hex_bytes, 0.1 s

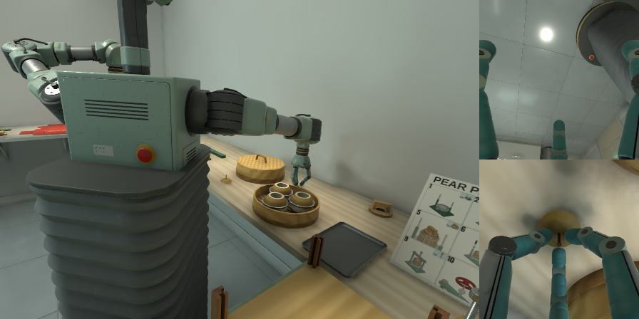R 318 449 1073, 0 100 0, -91 0 40, 18, tips 0 -17 147, 15 8 147, -15 8 147. L -497 140 991, 0 100 0, 99 0 -14, 142, tips 0 82 147, 71 -41 147, -71 -41 147. Base. Camera 490, 2 30 95, 100 -5 0

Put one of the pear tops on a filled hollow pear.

800800800800800800DF3800800800800800800800800800800800800800800800000800800800800800800800800800800800800
